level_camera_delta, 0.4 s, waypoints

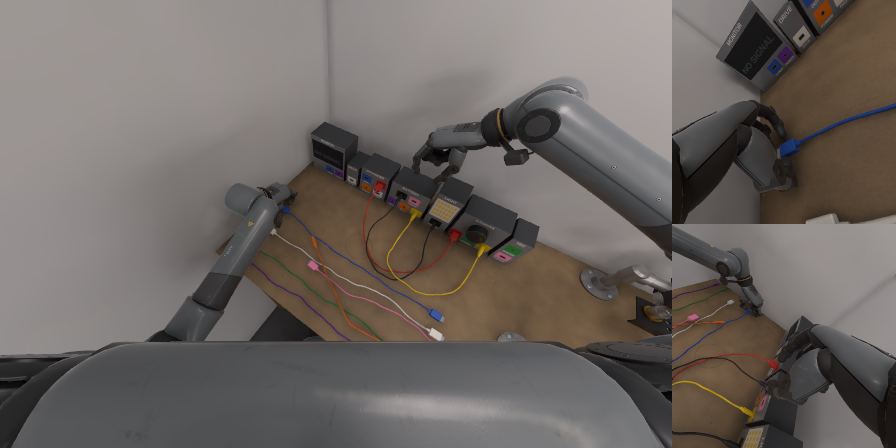R 220 381 379, -7 100 1, -81 -6 58, 14, tips 25 24 124, 26 75 125, 6 35 76, -12 33 68. L -177 617 448, -10 98 15, -47 8 -88, 17, tips 18 -23 107, 26 -69 109, 6 -44 74, -13 -40 67. Base. Head 0 58. Camera 1439, 0 85 53, 100 0 0

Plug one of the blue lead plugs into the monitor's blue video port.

R500500500500500500499t500500500i500500500m500500500r500500499 L500503499500500500496t500496500i500503500m500500501r500500500
